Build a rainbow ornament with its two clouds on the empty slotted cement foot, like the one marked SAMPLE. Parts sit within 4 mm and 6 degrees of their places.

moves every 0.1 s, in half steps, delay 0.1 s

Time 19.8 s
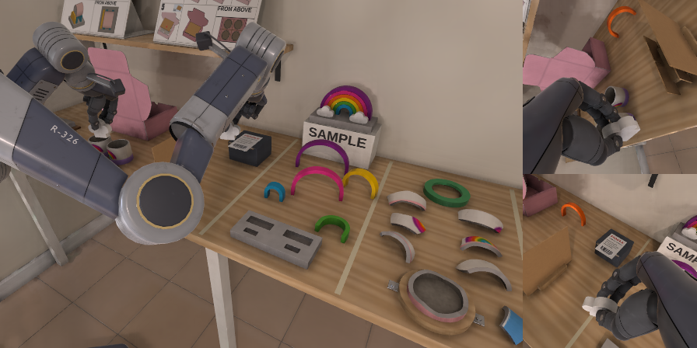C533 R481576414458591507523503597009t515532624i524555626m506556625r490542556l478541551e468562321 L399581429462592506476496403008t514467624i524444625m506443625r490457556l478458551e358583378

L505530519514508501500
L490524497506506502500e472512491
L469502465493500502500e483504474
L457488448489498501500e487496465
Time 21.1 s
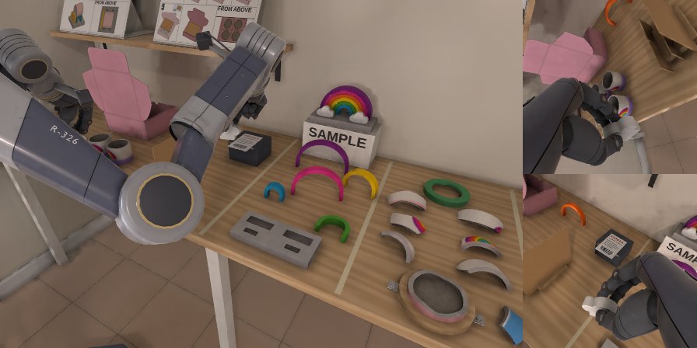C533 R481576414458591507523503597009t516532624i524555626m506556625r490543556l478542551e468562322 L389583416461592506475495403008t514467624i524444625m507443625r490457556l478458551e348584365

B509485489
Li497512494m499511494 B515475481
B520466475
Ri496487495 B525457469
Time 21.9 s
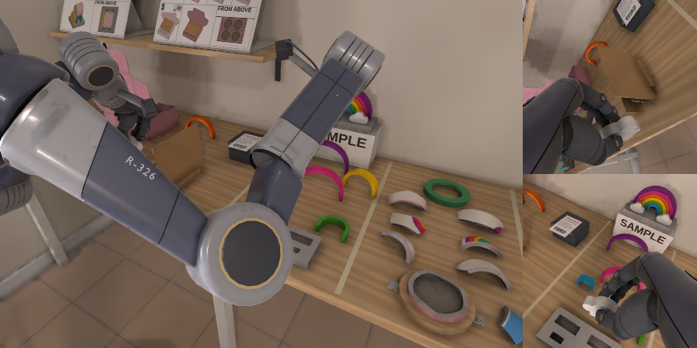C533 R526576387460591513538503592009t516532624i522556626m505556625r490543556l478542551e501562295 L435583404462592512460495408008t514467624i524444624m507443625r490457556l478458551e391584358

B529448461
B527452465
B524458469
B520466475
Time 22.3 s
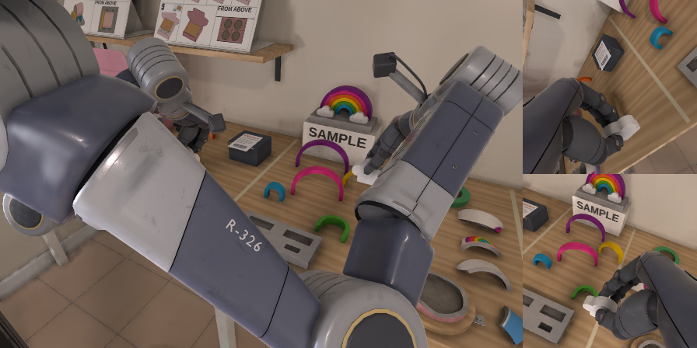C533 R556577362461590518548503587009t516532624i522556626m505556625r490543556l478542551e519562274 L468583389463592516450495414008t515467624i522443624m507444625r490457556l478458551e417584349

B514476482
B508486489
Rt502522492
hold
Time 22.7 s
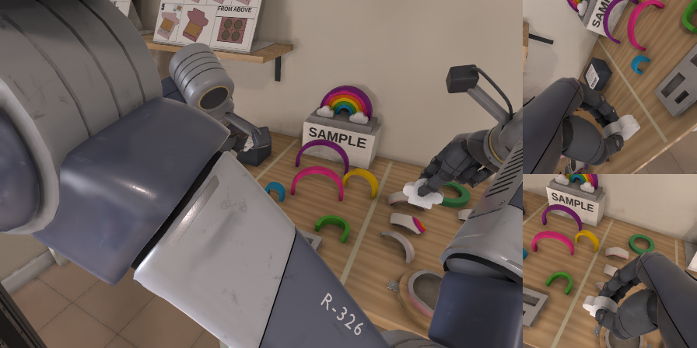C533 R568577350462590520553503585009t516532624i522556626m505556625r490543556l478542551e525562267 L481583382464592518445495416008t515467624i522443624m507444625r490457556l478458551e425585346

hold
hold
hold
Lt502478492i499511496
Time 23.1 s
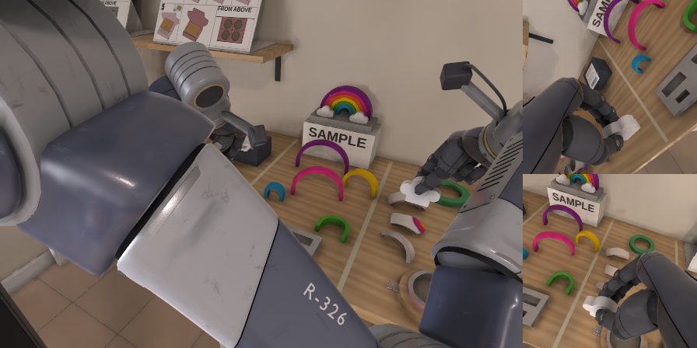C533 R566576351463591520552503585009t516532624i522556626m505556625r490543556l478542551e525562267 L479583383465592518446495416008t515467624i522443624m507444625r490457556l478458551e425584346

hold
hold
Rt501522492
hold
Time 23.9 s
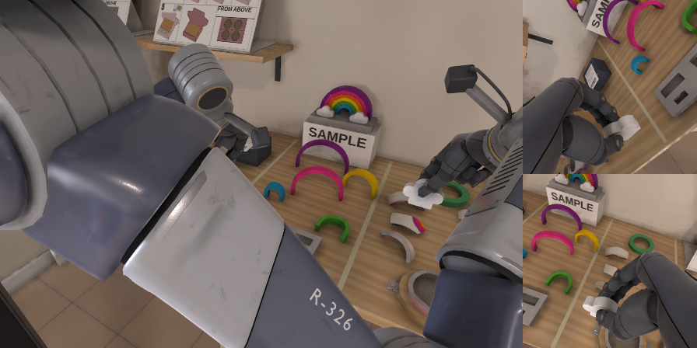C533 R567577351462591520553503585009t515532624i522556626m505556625r490543556l478542551e525563267 L480584382464592518446495416009t515467624i523443625m507444625r490457556l478458551e425585346

R497542501e499542502 L497544501e499540502
R496548501e497544501 L497550501e495544507
R496544501e498542499 L496544501e497542503
R497538501e502540501 L496538501e501538498
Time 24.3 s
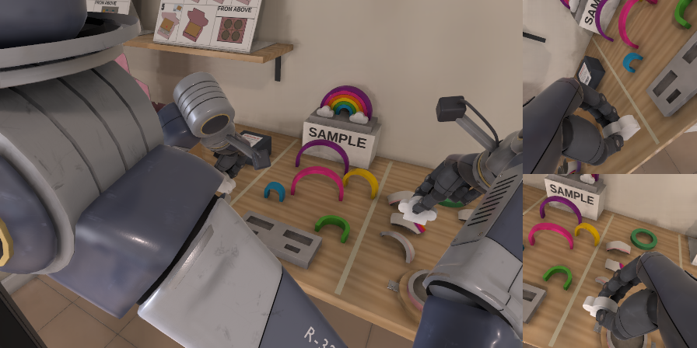C533 R567588351462591520553503585009t515532624i522556626m505556625r490543556l478542551e524574267 L480595382464592518446495416009t515467624i523443625m507444625r490457556l478458551e424596347

R497538501e501540503 L497540501e501540498
R497540501e499540502 L498540499e502540501
R497538501e500538500 L498538499e503538499
R496536499e502538501 L497536501e503538499
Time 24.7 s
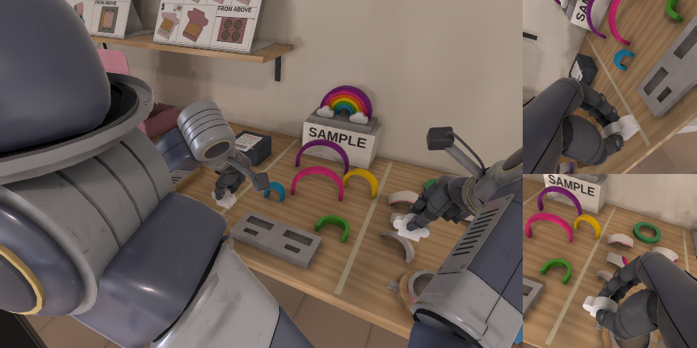C533 R567598351462591520553503585009t515532624i522556626m505556625r490543556l478542551e524583267 L480604382464592518446495416009t515467624i523443625m507444625r490457556l478458551e424605347

R496536499e502538501 L496538501e503538499
R497534501e502538501 L496536501e503538497
R497536501e502538501 L497538501e503538499
R497534501e502538501 L497536501e503538497
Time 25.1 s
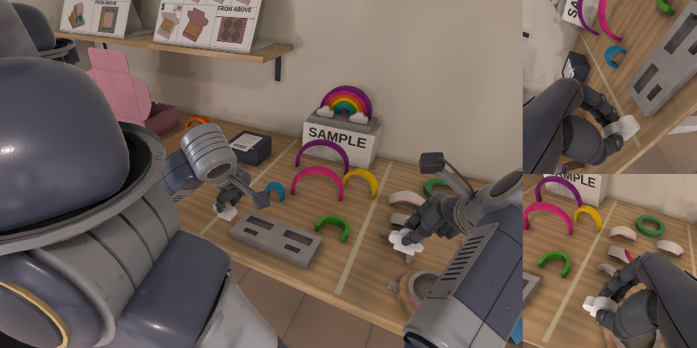C533 R567606351462591520553503585009t515532624i522556626m505556625r490543556l478542551e524592267 L480612382464592518446495416009t515467624i523443625m507444625r490457556l478458551e424614347

R497526501e506534500 L497526501e510534491
R497510501e504518499 L498512499e509520493
R496500499t500522492m500491495
hold
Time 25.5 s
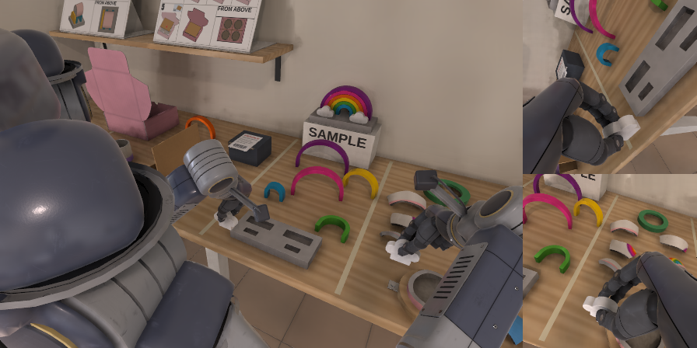C533 R567611351462591520553503585009t515532624i522556626m505556625r490543556l478542551e525597267 L480617382464592518446495416009t515467624i523443625m507444625r490457556l478458551e426619346

hold
R497500501
hold
L509504510496502501500
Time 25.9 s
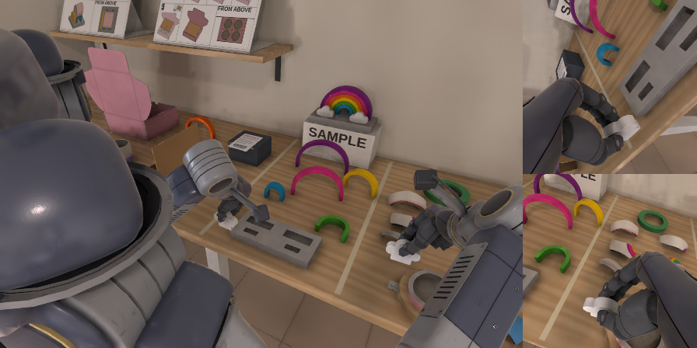C533 R567611351462591520553503585009t513533624i522555626m506557625r490543556l478542551e525597267 L480617382464592518446495416009t515467624i523443625m507444625r490457556l478458551e425619346

L525510524491504501500e524488485
L541520538486506503500e537474467
L553530549482506504500e555464460
Rt503522492m499489494 L546530549480502503500e559466477
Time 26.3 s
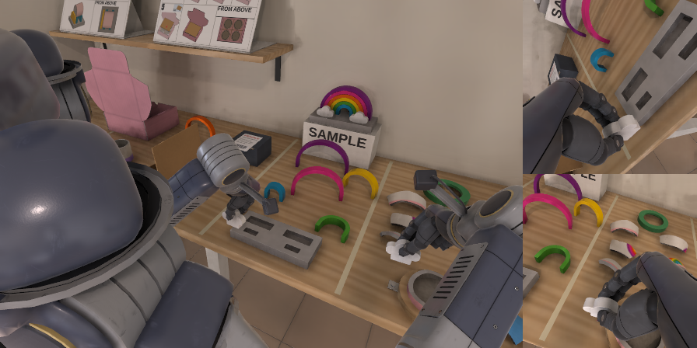C533 R567611351462591520553503585009t513533624i522555626m506557625r490543556l478542551e525597267 L487621388463592511443487419009t515467624i523443625m507444625r490457556l478458551e434614340

L530526541480494501500e554474496
L516526527485494499500e530488505
L506530513492500499500e506502506
L501522504
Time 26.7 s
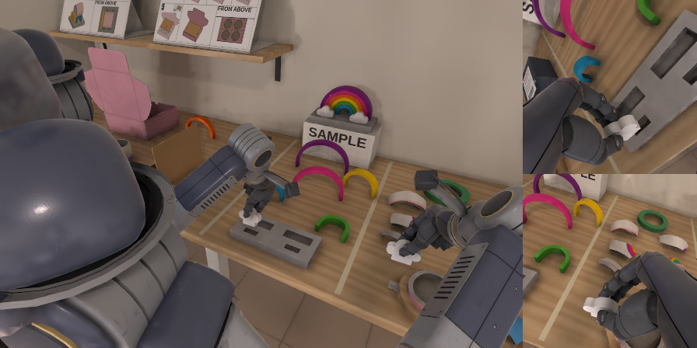C533 R567611351462591520553503585009t514533624i522555626m505557625r490543556l478542551e525597267 L494626395461592499445476420009t515467624i523443625m507444625r490457556l478458551e441610340

hold
hold
L497506501500498500500
L497512501499494502500
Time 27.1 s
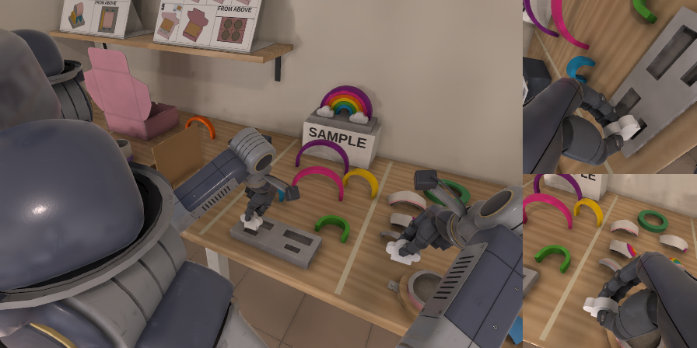C533 R567611351462591520553503585009t514533624i522555626m505557625r490543556l478542551e525597267 L494629396461592498445475421009t515467624i523443625m507444625r490457556l478458551e441611340

L497512501
L497510501
L497508501
L497506501
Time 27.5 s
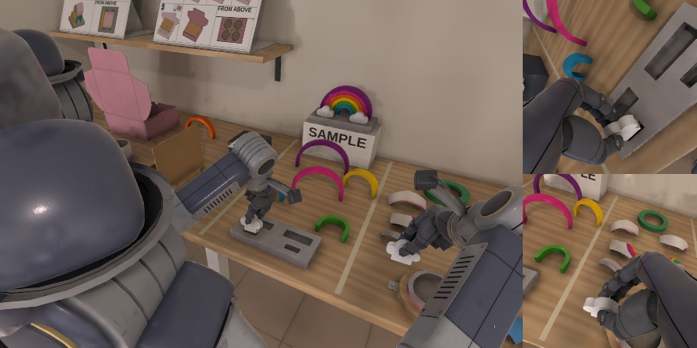C533 R567611351462591520553503585009t514533624i522555626m505557625r490543556l478542551e525597267 L494632396460592497447474419009t515467624i523443625m507444625r490457556l478458551e440612341

Rt504522492i499487494m500489495 L497504501502500501500
L495502502504500499500t501478492i498510496
L496504499514500497500
L496508492523498495500
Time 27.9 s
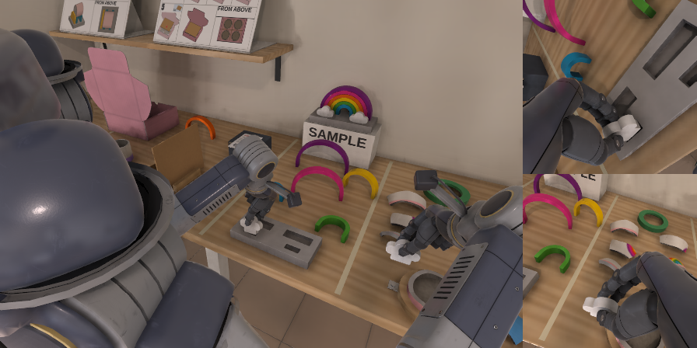C533 R567611351462591520553503585009t514532624i524555625m505557625r490543556l478542551e525597267 L494633396460592499447477418008t515467624i523443625m507443625r490457556l478458551e437613341

L496510488525498494500
L495510490525500494500
L498508495
L498506499504500499500
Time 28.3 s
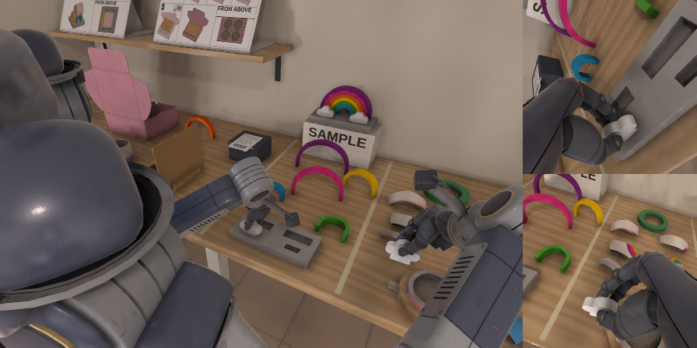C533 R567611351462591520553503585009t514532624i525555625m505557625r490543556l478542551e525597267 L494635394464592516447494415008t514467624i523443625m507444625r490457556l478458551e429617344

L497504501
hold
hold
Lt501489496i500505498m499506497
Lt501500500i500500501m500501500
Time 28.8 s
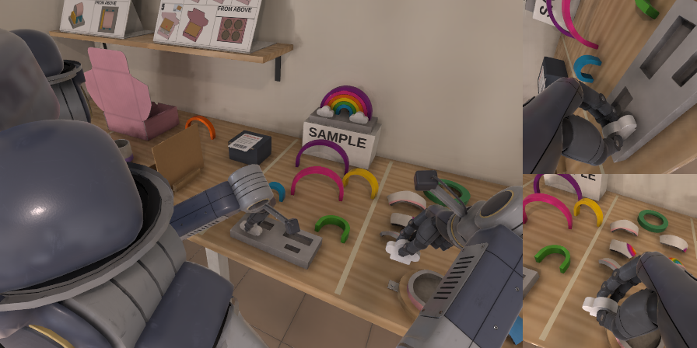C533 R567611351462591520553503585009t514532624i525555625m505557625r490543556l478542551e525597267 L494636394464591517447495415008t514467624i522443625m507444625r490457556l478458551e429617344

Lt500501500i500498500m500498500
Rt505522492 Lt500502500i499497500m500497500
Lt500503500i500496500m500496500
Lt500507500i500492500m500490500r500501502l500501501
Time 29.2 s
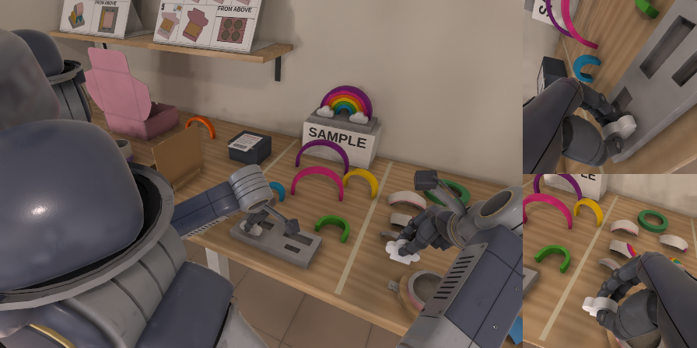C533 R567611351462591520553503585009t515532624i525555625m505556625r490543556l478542551e525597267 L494636394463591517447495415014t514470624i522441625m507441625r490457556l478458551e429617344

Lt500514500i501484500m500483500r500500504l501503503
Lt500513500i501484500m500483500r500501504l500501504
Lr500503504l500501503
Lt501503500r500502504l500501506
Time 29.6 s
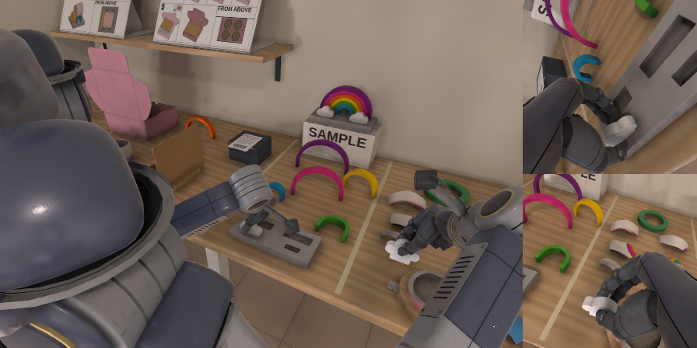C533 R567611351462591520553503585009t516532624i525555625m505556625r490543556l478542551e525597267 L494636394463592517447495415044t514483624i523425625m507424625r490458560l478460554e429617344

Lm499499500r500502504
Lr500500502
Lr500500502l501500501
Lr500500502
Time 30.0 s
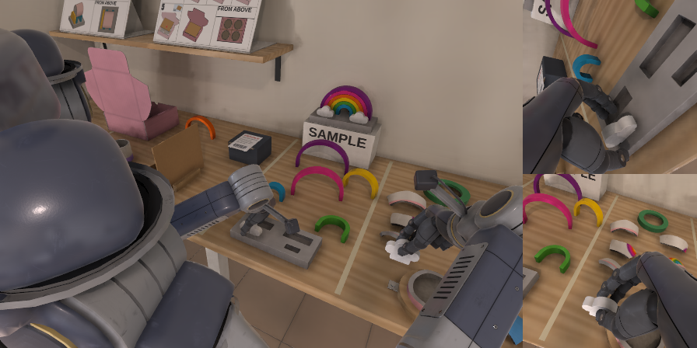C533 R567611351462591520553503585009t516532624i525555625m505556625r490543556l478542551e525597267 L494636394463592517447495415048t515485624i524422625m506421625r490460565l479461559e429617344

Lr500500502
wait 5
R489498507 L500492500
R473498516499500502500 L505480498
R456504529497498501500 L510464495
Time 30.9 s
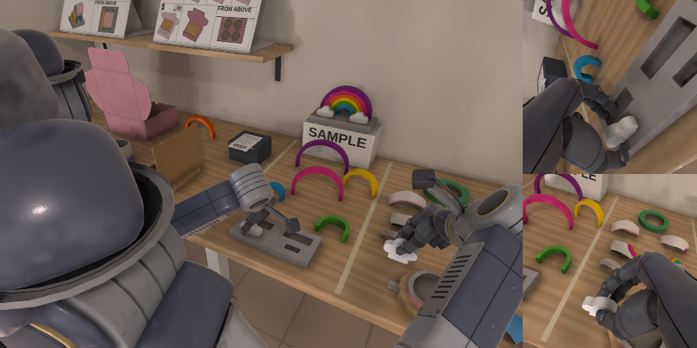C533 R565611352462590520553504585009t516532624i525555625m505556625r490543556l478542551e525597268 L495634394463592517447495415048t515485624i524422625m506421625r490460566l479461559e430616343

R439514540497498503500 L515450495501502498500
R427522550494500504500 L514446514503508491500e524486487
R419524554490502503500 L508450548508518484500e504502506
R414522556487502502500 L499458574512524479500e488518528
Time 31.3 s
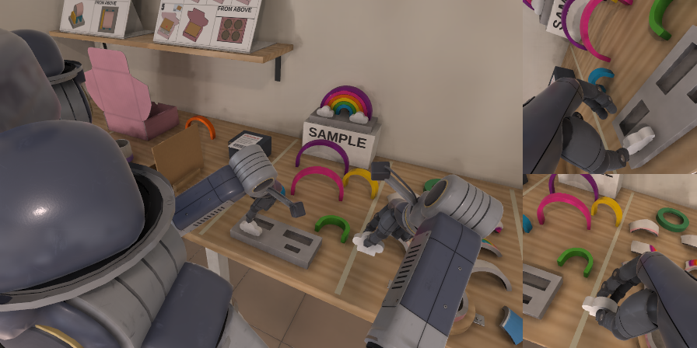C533 R552615361460590516552508585009t516532624i525555625m505556625r490543556l478542551e523601270 L498624396469593520443499418048t515485624i524422625m506421625r490460566l479461559e435614341

R411520557485502501500 L490468588513524477500
R412520555485502501500 L483472594512522472500
R413522554487502502500e507498541 L479472599511518470500
R419524547489502500500 L476468596508514467500
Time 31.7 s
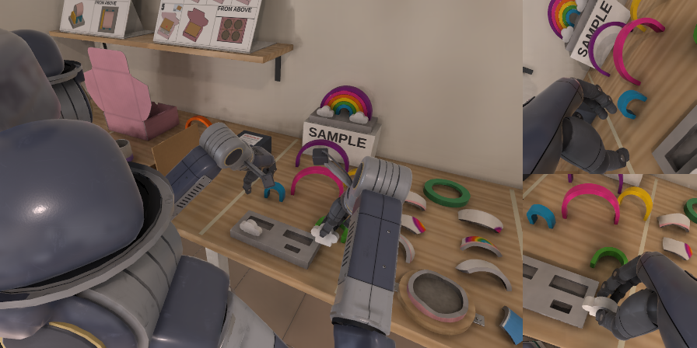C533 R530621374459591505554519582009t516532624i525555625m505556625r490543556l478542551e523602280 L496616419494594533431520431048t515485624i524422625m506421625r490460566l479461559e429620352

R430526541492500499500 L474466589504510465500
R449528529494500500500 L472464579500508464500
R476530513496500499500 L472464571496508463500e502506524
R492524504 L475466563496510464500
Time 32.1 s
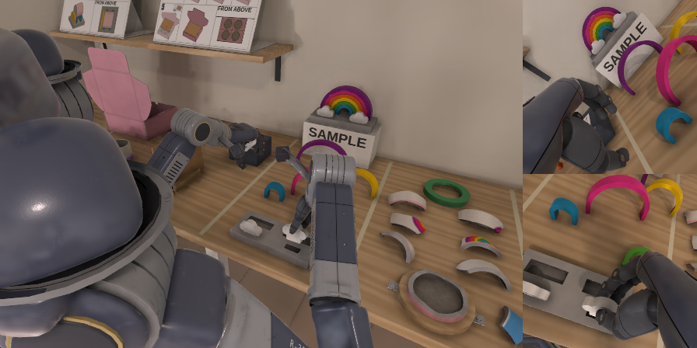C533 R519627381460591501554523581009t516532624i525555625m505556625r490543556l478542551e522604286 L492609438522592533434539436048t515485624i524422625m506421625r490460566l479461559e427623360

L478466556496510464500
Ri496486494 L477468551494512464500
L480470550493514466500
R498500499 L480472550494514468500
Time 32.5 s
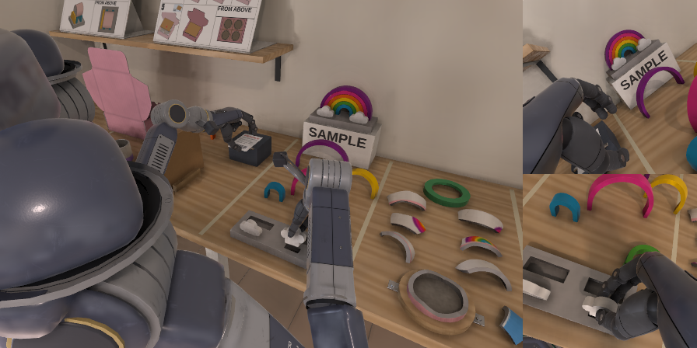C533 R519629381460591501554523581009t516532624i524555625m505556625r490543556l478542551e521605286 L488601450548584526440553439048t515485624i524422625m506421625r490460566l479461559e433622366

L482472549496514471500
L486474546498512476500
L488476538500508481500
L491484524500506489500
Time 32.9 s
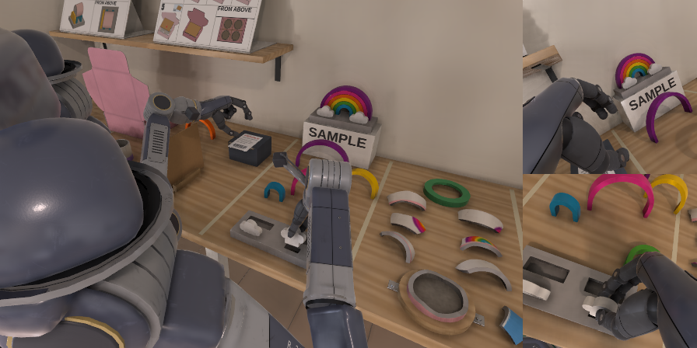C533 R519629381460591501554523581009t516532624i524555625m505556625r490543556l478542551e521605286 L485595460564574520446562444048t515485624i524422625m506421625r490460566l479461559e443619376

L497492509
L497496501501500498500
L499498497
hold
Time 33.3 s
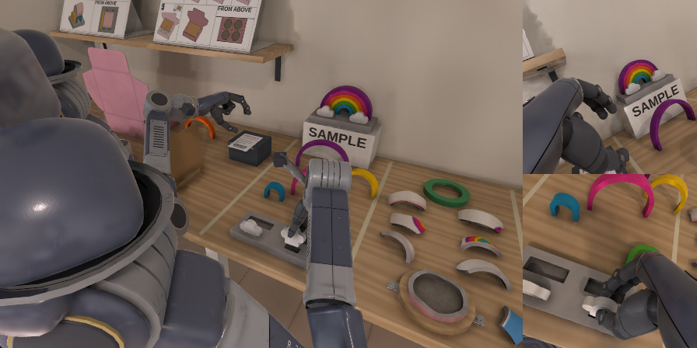C533 R519629381460591501554523581009t516532624i524555625m505556625r490543556l478542551e521605286 L485594461566573519446563444048t515485624i524422625m506421625r490460566l479461559e444618378

hold
hold
R499498496 L499500497
hold
R499500497
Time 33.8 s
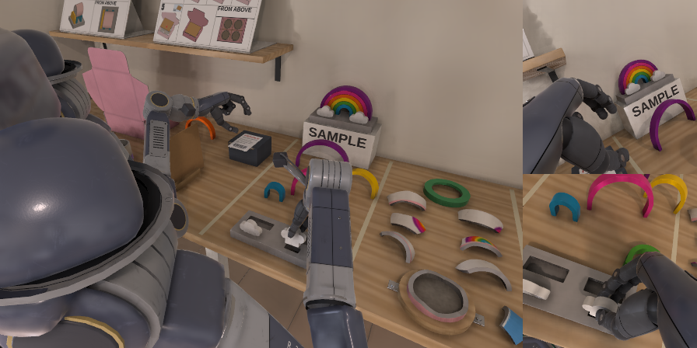C533 R519629381460592501554523581009t516532624i524555625m505556625r490543556l478542551e521605285 L485595461566573519446563444048t515485624i524422625m506421625r490460566l479461559e444618377

hold
Rt502522492m500490495
hold
R498504499502496501500
R498510499504492499500
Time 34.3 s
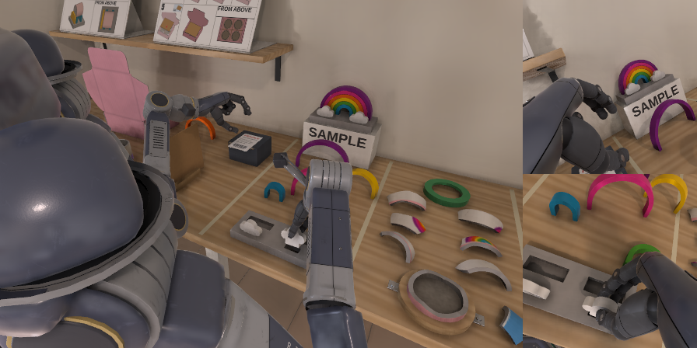C533 R519629381460591501554523581009t515532624i524555625m506556625r490543556l478542551e521605285 L485595461566573519446563444048t515485624i524422625m506421625r490460566l479461559e444618377

R498512499
R499512497
R501508498
R500504500
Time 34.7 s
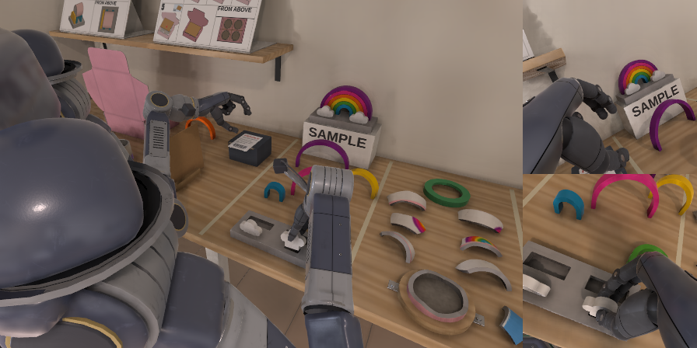C533 R519632381460592501551522583009t515532624i524555625m506556625r490543556l478542551e519606284 L485595461566573519446563444048t515485624i524422625m506421625r490460566l479461559e444618377

R497502501503500499500
R496502501504500499500
R496508494513498498500
R496512488523498495500
